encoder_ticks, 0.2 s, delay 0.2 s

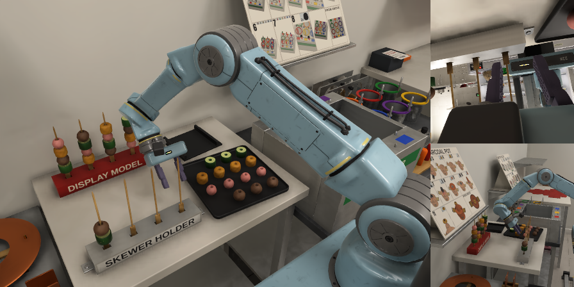R joints -15 58 5 77 -22 100 -16, 525 193 79, -65 0 -76, 0 -100 0, 39. Torso joints 575. Base. Camera -94 481 669, 67 -47 -57, -57 -82 0
1872,2708,2101,2927,1794,3188,1871,39,575,0,0,2048

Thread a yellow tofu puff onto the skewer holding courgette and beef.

1950,2735,2078,2899,1740,3208,1787,39,575,0,0,2048
